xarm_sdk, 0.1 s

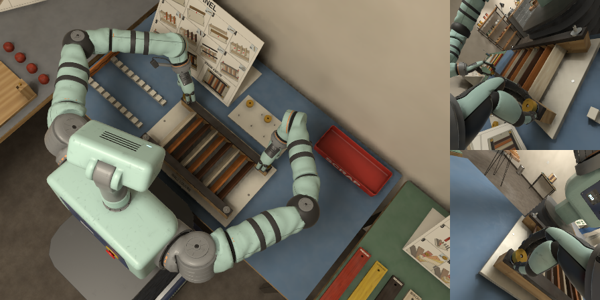R 458 -180 913, 0 -1 -100, -100 9 0, 19, tips 11 22 104, 20 55 105, 5 53 105. L 458 184 912, 0 0 -100, 32 95 0, 20, tips 12 -23 104, 20 -56 105, 5 -55 105. Base. Camera 5 -306 2305, 27 18 -95, 67 -74 5
right.set_servo_cartesian([457.6, -180.1, 913.0, -180.0, -0.3, -95.0])
right.set_gripper_position(202)
right.move_thumb(11.1, 22.5, 104.3)
right.move_index(19.6, 55.0, 104.7)
right.move_middle(4.9, 53.5, 104.9)
left.set_servo_cartesian([458.3, 184.1, 912.1, -179.9, 0.1, 161.2])
left.set_gripper_position(208)
left.move_thumb(12.0, -23.1, 104.2)
left.move_index(19.8, -55.8, 105.3)
left.move_middle(5.3, -55.0, 104.9)
base.move(0.0, 0.0, 0.0)

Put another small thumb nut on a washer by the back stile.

right.set_servo_cartesian([457.0, -182.3, 911.4, -180.0, -0.4, -119.0])
right.set_gripper_position(52)
right.move_thumb(12.1, 25.5, 104.3)
right.move_index(19.6, 53.0, 104.7)
right.move_middle(5.0, 52.3, 104.9)
left.set_servo_cartesian([457.1, 182.8, 911.4, -179.8, 0.1, 136.2])
left.set_gripper_position(56)
left.move_thumb(13.1, -26.1, 103.2)
left.move_index(19.8, -53.8, 104.3)
left.move_middle(4.3, -54.0, 103.9)
base.move(-0.1, 0.0, 0.0)
